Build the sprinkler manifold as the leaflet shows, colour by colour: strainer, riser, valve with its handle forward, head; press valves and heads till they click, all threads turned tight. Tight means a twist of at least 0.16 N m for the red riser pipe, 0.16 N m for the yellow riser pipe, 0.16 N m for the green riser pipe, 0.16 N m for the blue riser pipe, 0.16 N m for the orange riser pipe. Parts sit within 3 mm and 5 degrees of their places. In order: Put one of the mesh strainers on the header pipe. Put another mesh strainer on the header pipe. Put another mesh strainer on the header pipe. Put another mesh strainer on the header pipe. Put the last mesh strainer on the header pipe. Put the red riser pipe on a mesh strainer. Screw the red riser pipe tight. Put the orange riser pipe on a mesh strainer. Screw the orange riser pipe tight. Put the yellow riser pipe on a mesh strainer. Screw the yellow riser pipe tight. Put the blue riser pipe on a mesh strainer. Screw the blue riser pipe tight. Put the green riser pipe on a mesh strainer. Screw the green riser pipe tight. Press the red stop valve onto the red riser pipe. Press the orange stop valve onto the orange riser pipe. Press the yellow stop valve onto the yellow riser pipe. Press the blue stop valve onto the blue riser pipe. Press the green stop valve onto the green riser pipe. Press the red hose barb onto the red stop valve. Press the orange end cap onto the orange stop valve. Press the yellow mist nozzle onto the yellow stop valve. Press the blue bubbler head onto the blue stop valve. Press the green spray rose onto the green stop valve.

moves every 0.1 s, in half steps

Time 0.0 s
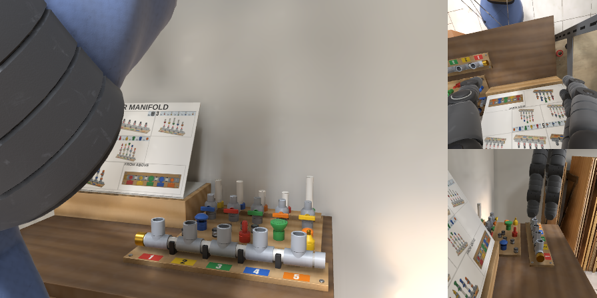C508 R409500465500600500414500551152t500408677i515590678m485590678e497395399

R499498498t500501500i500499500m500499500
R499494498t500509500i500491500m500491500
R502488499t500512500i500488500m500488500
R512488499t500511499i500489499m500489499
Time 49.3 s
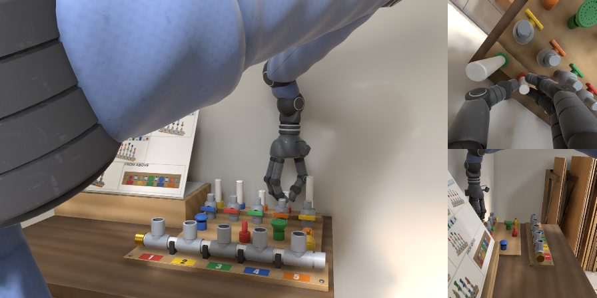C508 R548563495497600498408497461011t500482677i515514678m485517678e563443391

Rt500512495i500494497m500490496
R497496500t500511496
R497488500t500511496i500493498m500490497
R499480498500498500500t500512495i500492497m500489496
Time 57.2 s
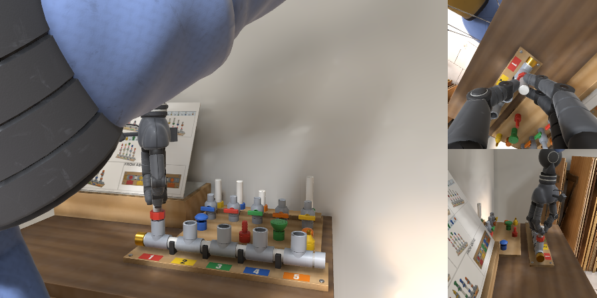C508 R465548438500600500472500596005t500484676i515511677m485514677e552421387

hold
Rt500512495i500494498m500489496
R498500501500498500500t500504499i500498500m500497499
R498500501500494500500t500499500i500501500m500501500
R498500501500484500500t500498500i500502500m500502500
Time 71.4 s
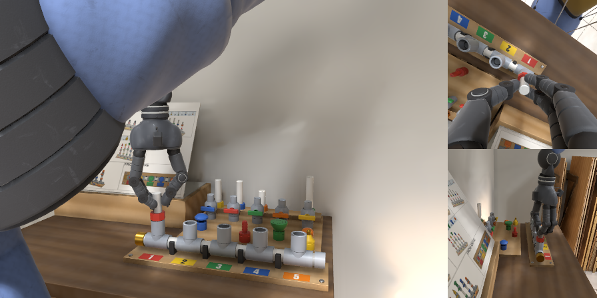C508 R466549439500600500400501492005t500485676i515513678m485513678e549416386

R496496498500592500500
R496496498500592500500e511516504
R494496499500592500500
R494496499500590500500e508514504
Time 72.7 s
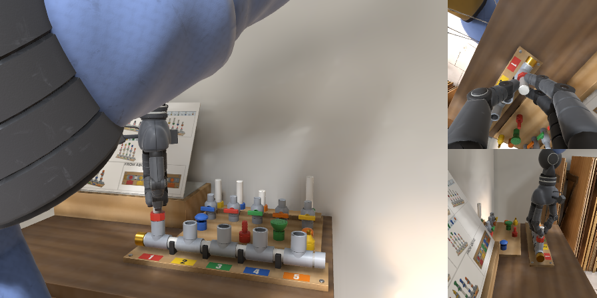C508 R465549438501600500475500597006t500484677i515513678m485513678e552423388

R497496502500492500500t500499500i500501500m500501500
R497498500500484500500t500498500i500503500m500503500
R498498501500454500500t500497499i500504500m500504500e500492493
R500498500500422500500t500495499i500507500m500508500
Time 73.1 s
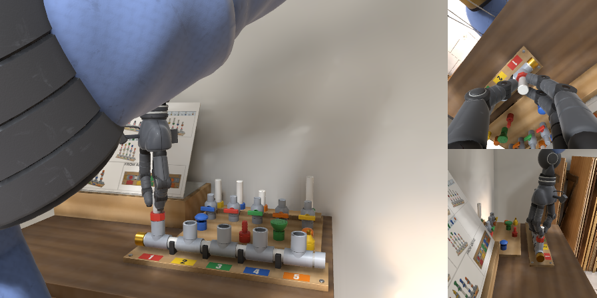C508 R465549438500600500451500587013t500480677i515516678m485516678e552422388

R500498500500410500500t500495499i500507500e497488492
R498498501500408500500t500497500i500505500
R498498501500408500500i500502500e494488495
R498498501499408498500t500501500
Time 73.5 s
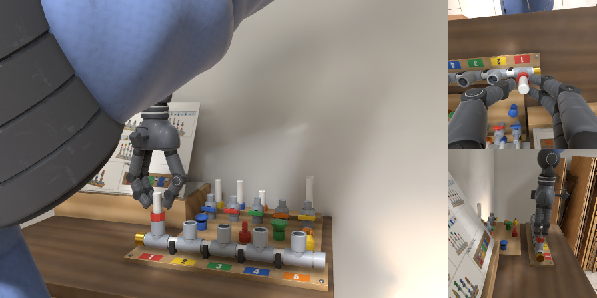C508 R466549439500600500406500534023t500476676i515521678m485522678e550418386

R498496501502408499500t500501500
R498498501500408500500e494488492
R498498501500408500500
R496498501500408500500e492486496
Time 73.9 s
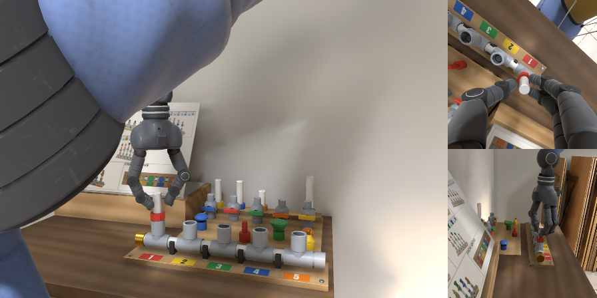C508 R466549439500600500407500464022t500477676i515521678m485522678e548415385

R496498501500408500500
R496498501502408499500
R496498501502408499500e489486496
R496496501500408500500
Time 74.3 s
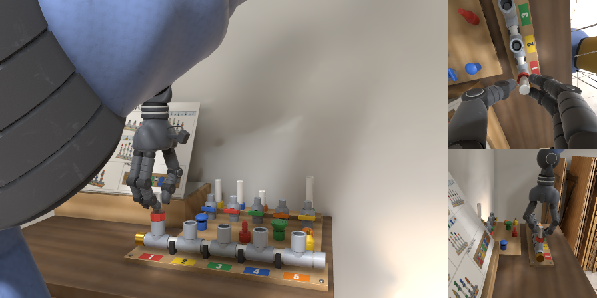C508 R465549440500600501453500412022t500477676i515521678m485522678e546412385

R494496499499408498500e489486496
R494498499500408500500
R494498499500408500500e489486496
R497498500500406500500
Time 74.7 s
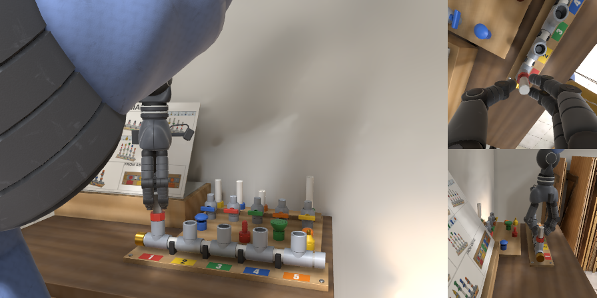C508 R465549440500600500522500403022t500477676i515521678m485522678e543408384

R494498499500404500500e486486495
R496498498500404500500
R495496496502404499500e488484494
R496498495500404500500
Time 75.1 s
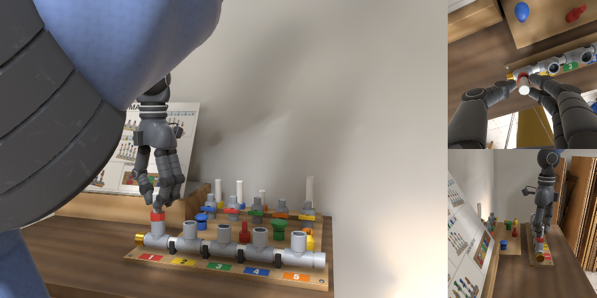C508 R464549439500600500582500443022t500477676i515521678m485522678e539404383

R496498498500404500500e488486497
R496498498500404500500
R498498497500404500500e485484494
R498500497500406500500
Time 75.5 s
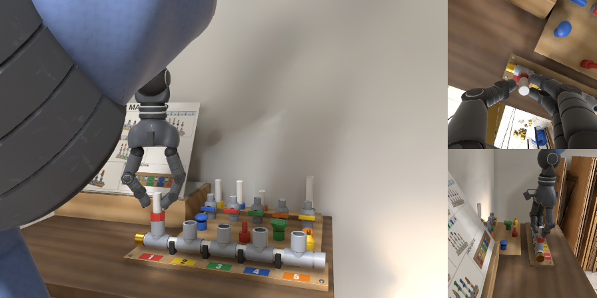C508 R464549439500600500599500514022t500477676i515521678m485522678e535400382

R498498497500410500500
R498496497500440500500e492490496
R499498498500476500500
hold
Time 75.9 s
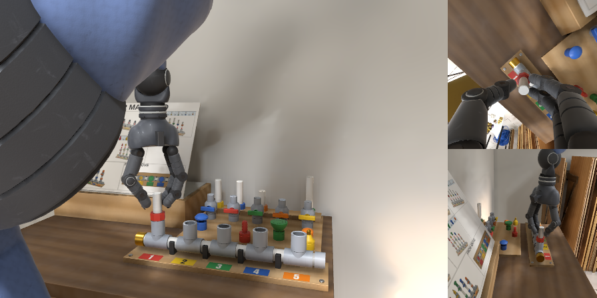C508 R464549438500600500587500549022t500477676i515521678m485522678e533398381

hold
R497498500500502500500t500502500i500498500m500497500
R497498500500504500500t500505500i500495500m500495500
Rm500495500
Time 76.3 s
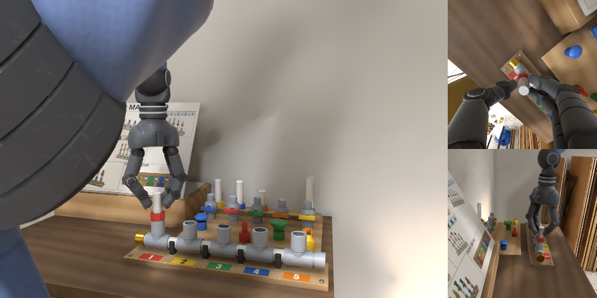C508 R464549439500600500588500547016t500480676i515519678m485519678e533398381

R496498498500502500500t500504500i500495500m500495500
R496498498500504500500t500505500i500495500m500495500
Ri500495500m500494500
Rt500501500i500499500m500498499
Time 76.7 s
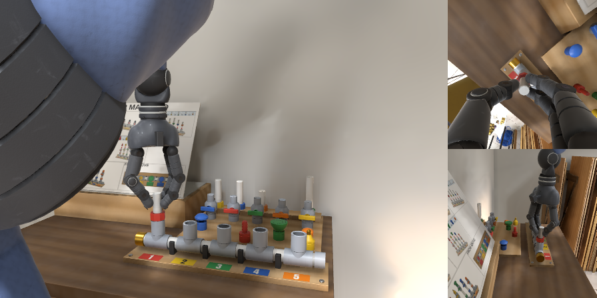C508 R464549438500600500589501545009t500483677i515515679m485515679e534398381

R497498500502508499500t500515493i500489495m500487494
R498498501502542499500t500530483i500477489m500475488
R497498502500578500500t500540473i500469483m500467482e515518506
R497496502500592500500t500539474
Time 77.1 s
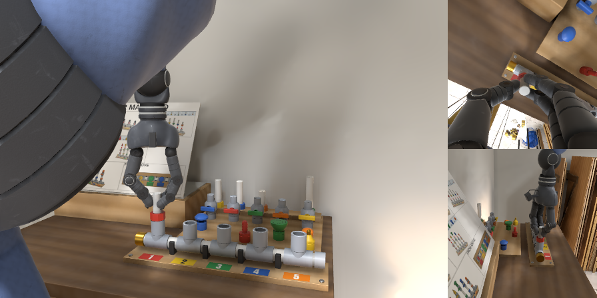C508 R464549439500600500600500507003t500486675i515511677m485513677e535400382

R498496501500594500500t500539475e518518504
R500496503500594500500
R498496501500594500500e519518505
R500494500500594500500
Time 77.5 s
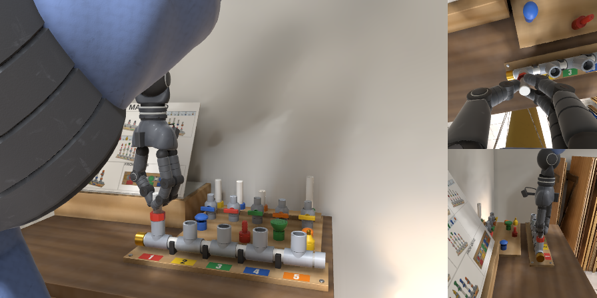C508 R464549439500600500579500439003t500486675i515511677m485513677e538404383

R500494500500594500500e520518503
R500496500500594500500
R500494500500594500500e518518501
R499494498502594499500
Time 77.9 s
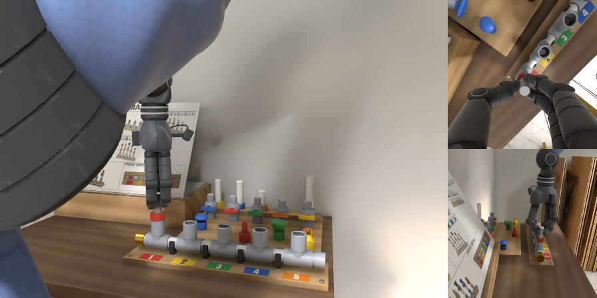C508 R465549440500600500518500402003t500486675i515511677m485513677e542408384

R499494498502594499500e517518502
R499494498501592502500
R499494498501592502500e516516501
R499494498500594500500
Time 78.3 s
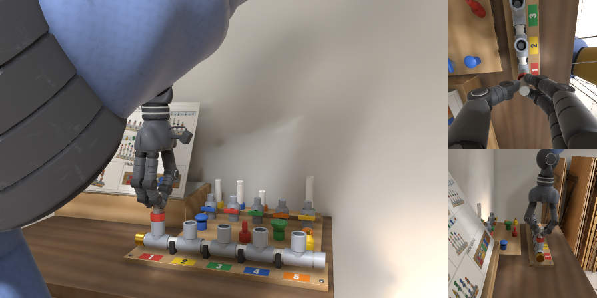C508 R465549439500600500449500414003t500486675i515511677m485513677e545411385

R496494498500594500500
R496494498500594500500e512516503
R496494498502594499500
R496494498502594499500e511516504
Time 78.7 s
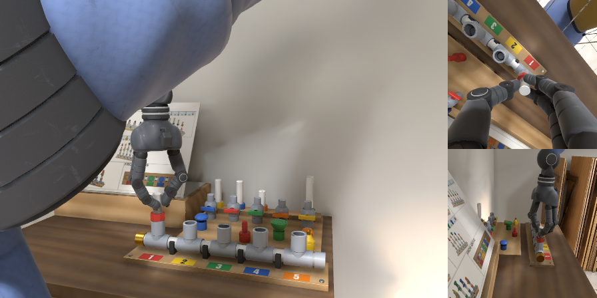C508 R466549439500600500405500469003t500486675i515511676m485513677e548415386

R496494498500594500500
R494494499500594500500e512516503
R494494499500592500500
R494494499502574499500e507510502
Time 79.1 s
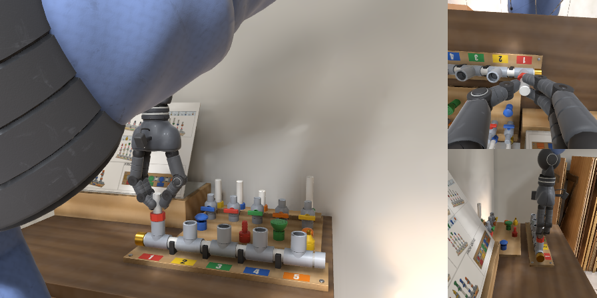C508 R466549438500600500407500536002t500486675i515508676m485514677e550419387

R494494502502552499500
R495494504500528500500
Ri500477486m500466482
hold
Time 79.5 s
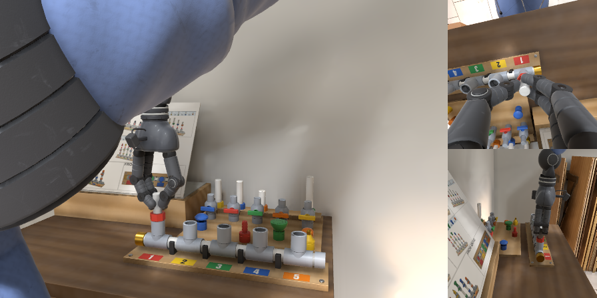C508 R466550438500600500414500552001t500486675i515506675m485514677e551420387

R496494505500502500500
R496494505500506500500
R495494504500528500500
R495494504500550500500e504506499
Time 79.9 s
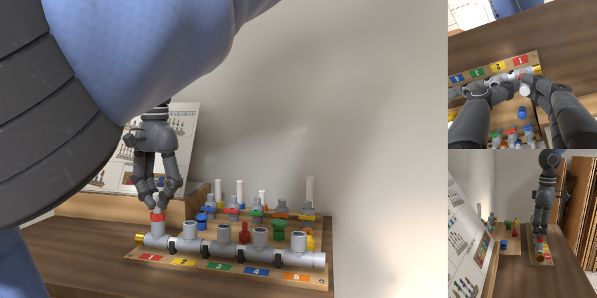C508 R466550438500600500422500563001t500487675i515505675m485514677e551420387

R495494504500552500500
R495492504500542500500i500480488
R496492505500526500500
Ri500483489m500464481
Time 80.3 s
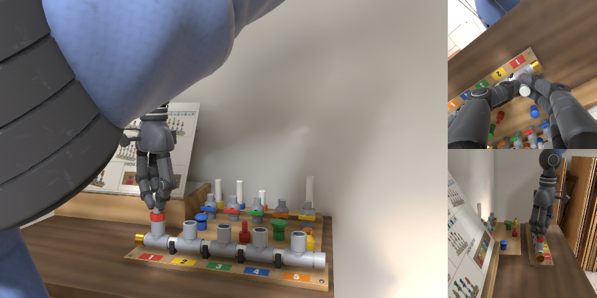C508 R465550437501600500441500580000t500487675i515503674m485515678e551421388

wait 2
Rt500520490i500491495m500481492
Rt500499500i500499500m500499500
Rt500499500i500502500m500501500
Rt500498500i500503500m500502500
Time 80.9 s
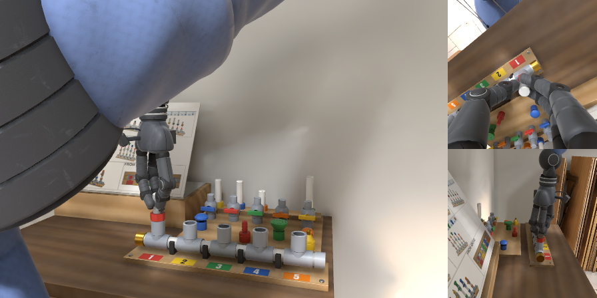C508 R465550438501600500441501581003t500484676i515503675m485517678e551421388

Rt500498500i500505500m500503500
Rt500493500i500516501m500507500
Rt500483500i500529502m500515499
Rt500486501i500533503m500512500
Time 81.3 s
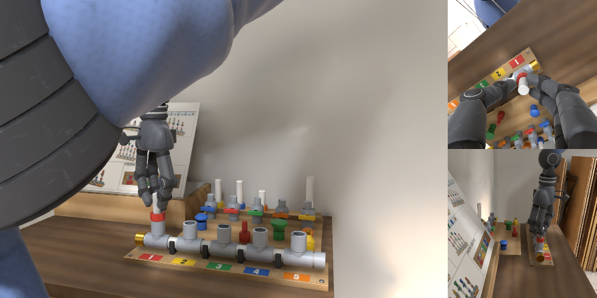C508 R465549438501600500441500581030t500472676i515522676m485527678e551421388

Rt500493501i500524502m500506500
Ri500505501
R496488498i500496501
R496470498
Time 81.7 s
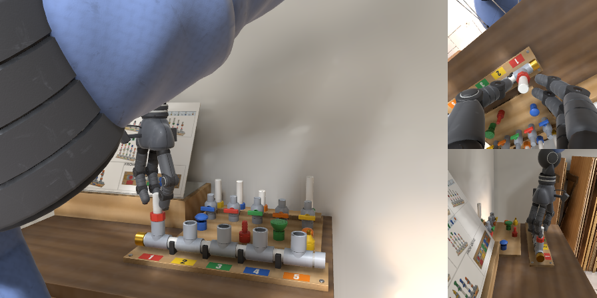C508 R465547438501600500441500581040t500469677i515533678m485530678e551421387

R505452506500496500500e503474475
R519440518500488500500i500498500e506468465
R538448537500478500500e510476467
R555470556500468500500e513494478
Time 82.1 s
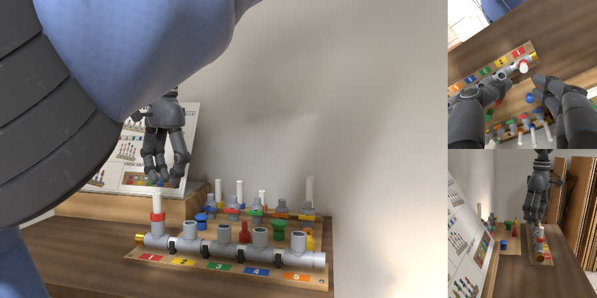C508 R472536444500600500431500573039t500469677i515530678m485530678e552414380

R566490568500460500500e515504486
R570502570500456500500e512508493
R570504570502452499500e509506498
R570504570502450499500e504506502
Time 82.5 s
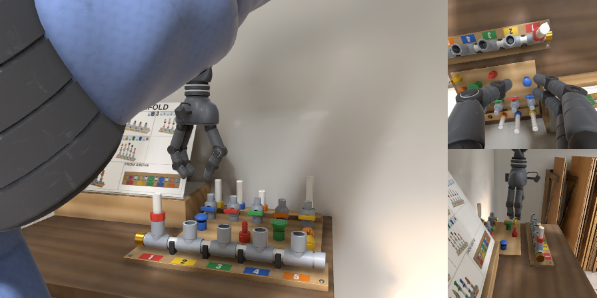C508 R488537460499600500410499544039t500469677i515530678m485530678e555415379

R569504568502448499500e499504506
R568506569503446500500e496506511
R569506571503446500500e491504514
R570506570502446499500
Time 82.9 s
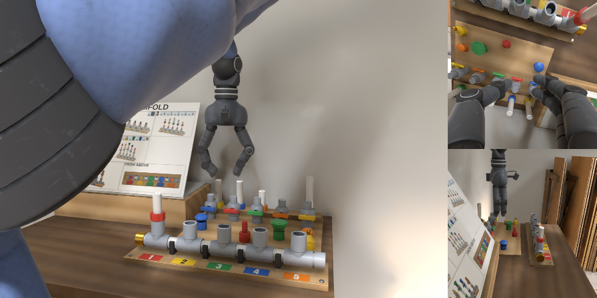C508 R505539475497600499400497505039t500469677i515530678m485530678e553416381

R569504571502448499500
R569504571502450499500
R569508568502454499500
R566514568502458499500e489534541
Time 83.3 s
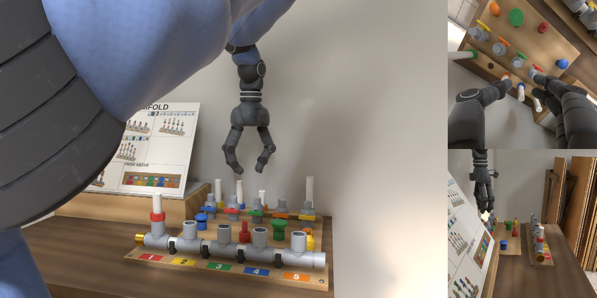C508 R522541490497600498405497468039t500469677i515530678m485530678e549418387

R560522562502462499500e501552542
R546534548502470499500e507560540
R527538529502482499500e507548530
R508530511502492499500
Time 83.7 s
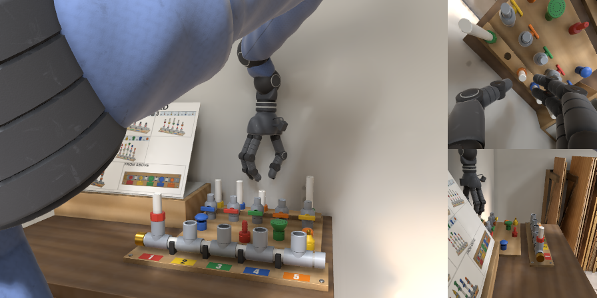C508 R531548500497600498413496451039t500469677i515530678m485530678e549428395

R497518502
R496512498
R496506498502500499500
hold
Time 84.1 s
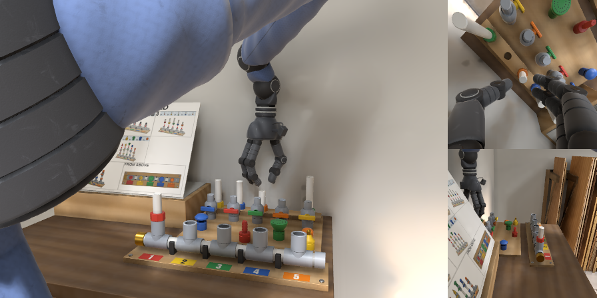C508 R531551500497600498413497450039t500469677i515530678m485530678e550430396

hold
hold
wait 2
R498516501t500505500i500495500m500495500
R498536501
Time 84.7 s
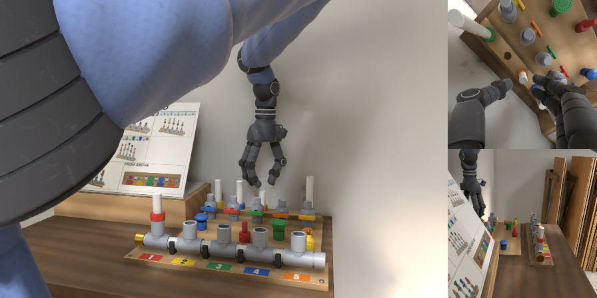C508 R531554500497600498413497450034t500471677i515528678m485528678e551431396

R498544501t500505500m500495500
R497540500t500505500i500495500m500495500
R497530500t500505500m500495500
R497520500t500505500i500495500m500495500
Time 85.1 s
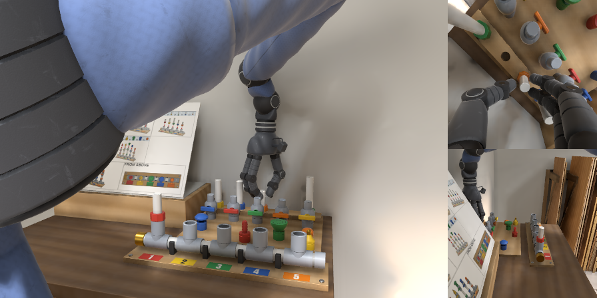C508 R531562500497600498413497450022t500477677i515522678m485522678e552436398

Rt500505500i500495500m500495500
R496500498t500505500i500495500m500495500
Rt500505500i500495500m500495500
Rt500505500i500495500m500495500
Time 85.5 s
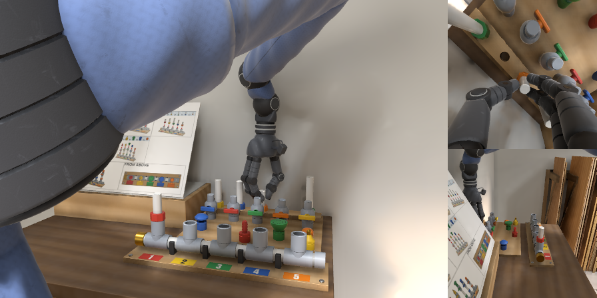C508 R531563500497600498413497450011t500483677i515517678m485517678e553437398

Rt500505500i500495500m500495500
Rt500503499i500498499m500498499
R499498498t500510496i500493497m500493497
Rt500517491i500487494m500488494
Rt500519491i500486494m500486494
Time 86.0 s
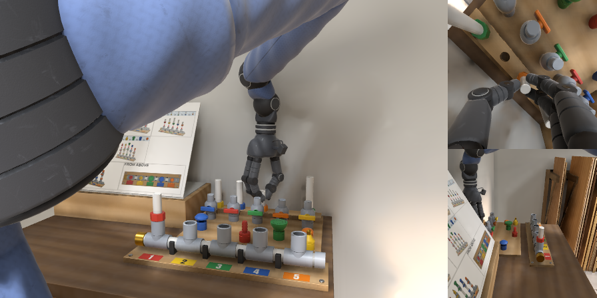C508 R531563500497600498413497450006t500486676i515515678m485514678e553437398

Ri500485494m500486494
hold
hold
R497488500
R497478500500498500500
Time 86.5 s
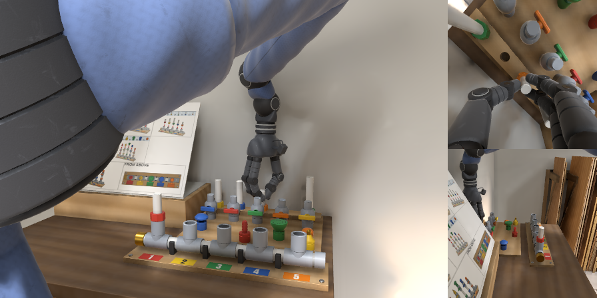C508 R531563500497600498413497450005t500486676i515515678m485514677e553437398

R496462498500490500500
R498448494500480500500e494482495
R500428480500460500500e500470480
R503414460500440500500
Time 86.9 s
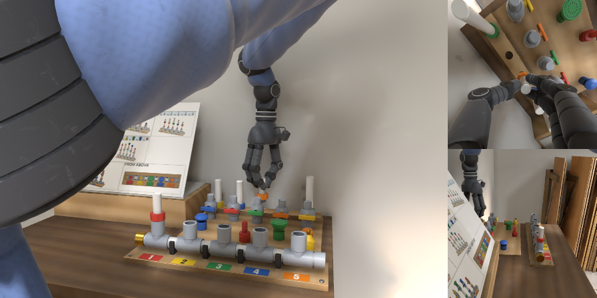C508 R531552498497600498424497436005t500486676i515515678m485514677e552431394

R504420436499424498500
R506434415497414500500
R506452402497406500500
R510468397497402500500e509436423
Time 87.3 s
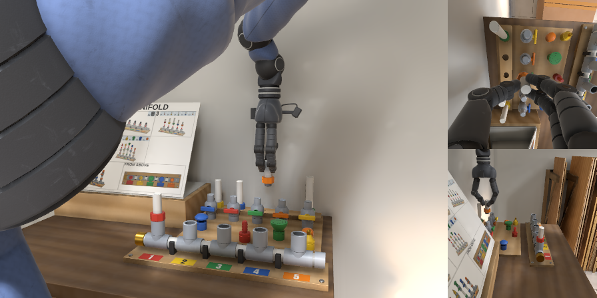C508 R533537481500600497478497402005t500486676i515515678m485514677e553414379

R508482396497400500500e506442422
R507488394497398500500e506448422
R509492393497396500500e508454421
R509494393497396500500e508458421
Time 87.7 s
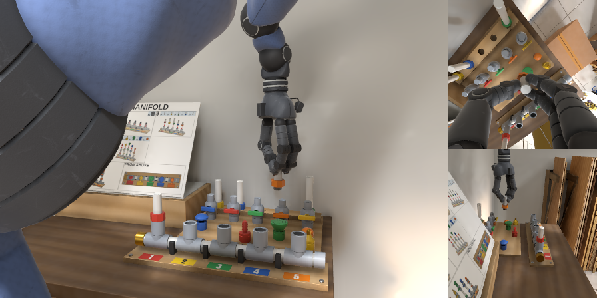C508 R535535457503600497554496416005t500486676i515515678m485514677e555401360

R509496393497400500500e508462418
R509496393497404500500e510466414
R508498391497408500500e513474412
R509502393497416500500e522488410
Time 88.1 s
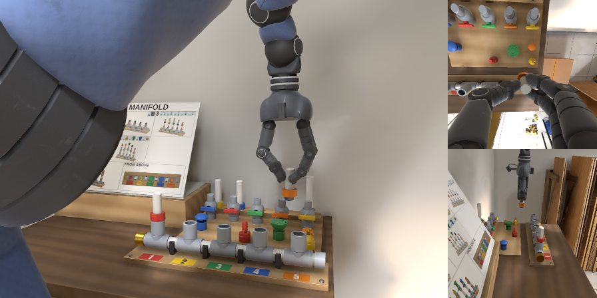C508 R537535433505600499597495475005t500486676i515515678m485514677e557393339

R507514407497430500500e555528420
R505528424497444500500e585568440
R504534456497466500500e578576473
R500528487499486498500e553562500
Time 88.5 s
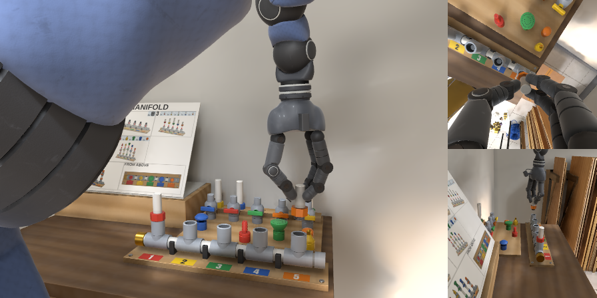C508 R539540416505600501598495517005t500486676i515515678m485514677e571403325

R496518501e534546509
R494508502e525532506
R496502498
hold
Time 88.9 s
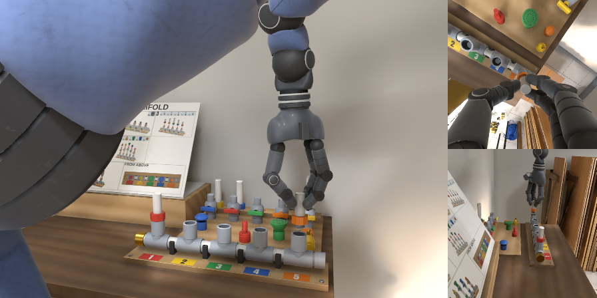C508 R539543416506600501598494519005t500486676i515515678m485514677e576410326

hold
hold
hold
R494504499e513518500
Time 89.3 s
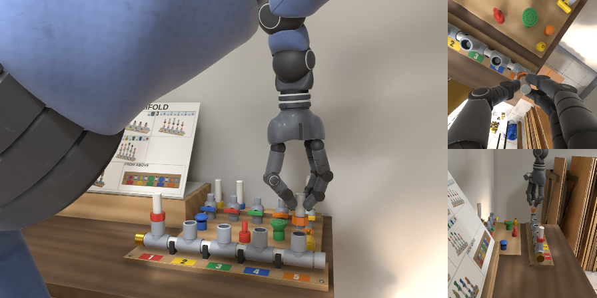C508 R539544416506600501598494519005t500486676i515515678m485514677e576410326

R492510496502500499500e521530501
R495512496e523532500
R497510500e521530501
R497510500e521530501
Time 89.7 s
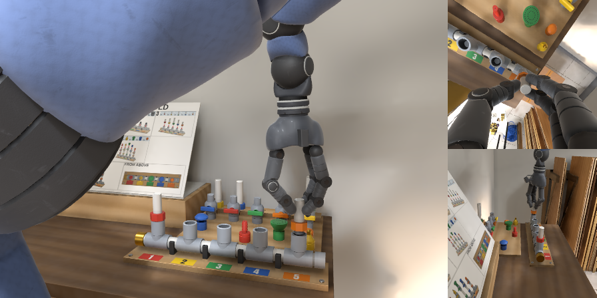C508 R538547416506600501598494519005t500486676i515515678m485514677e579415327

R497510500e520530503
Re514520502
R497502500
hold
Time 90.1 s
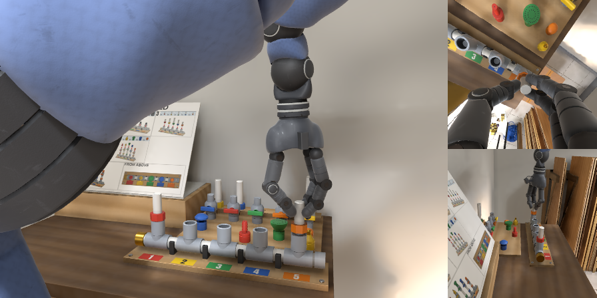C508 R538548416506600501598494519005t500487676i515515677m485514677e582418328

hold
R497500502501522502500e520534500
R497500502500548503500e527546502
R498500504500572503500
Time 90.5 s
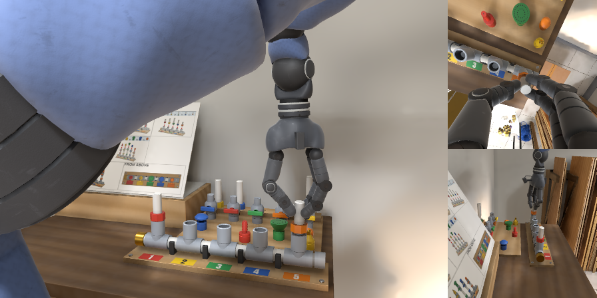C508 R538548416505600500600495494005t500487676i515515677m485514677e584423328

R499500506500590503500
R501500504501598504500e513520498
R501500502504600505500
R501500502502600503500e515520486
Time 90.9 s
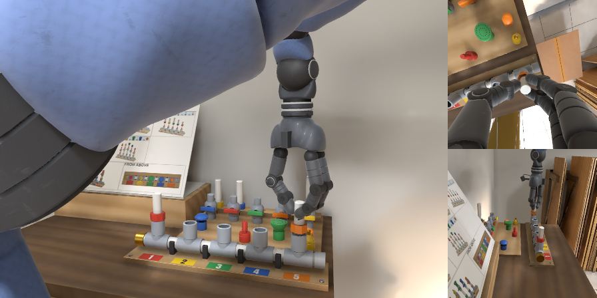C508 R539548417501600499570498428005t500486676i515515677m485514677e587427328

R503500500502598503500
R502500499504596502500
R500500497503594500500e508510487
R500500497501592502500e498494491
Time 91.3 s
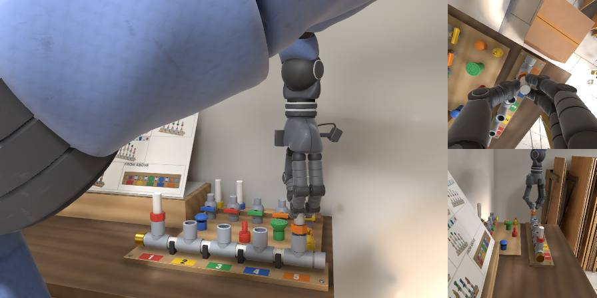C508 R540548417500600500505500400005t500486676i515514677m485514677e588430326

R500500497500592500500
R499500496500594500500e508512494
R499500496500596500500
R498500497500596500500e509516496
